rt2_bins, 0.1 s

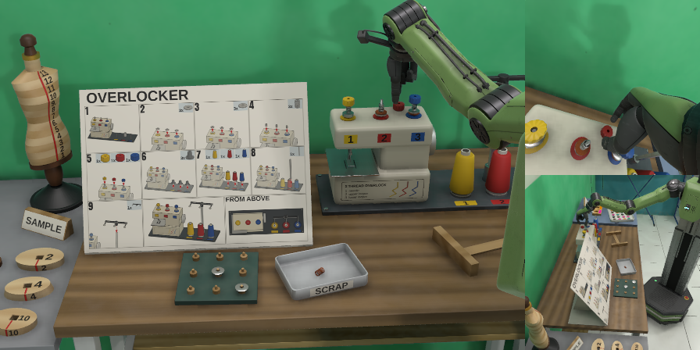R 587 -584 240, 0 0 -100, 36 -93 0, 19, tips 15 23 124, 15 71 125, 7 43 74, -10 40 66. Base. Camera -72 757 856, 54 -69 -48, -80 -60 -3

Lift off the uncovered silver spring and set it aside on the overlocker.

0 130 138 131 128 128 132 204 128 128 128 128 128 128 128 128 128 128 128 128 128 128 128
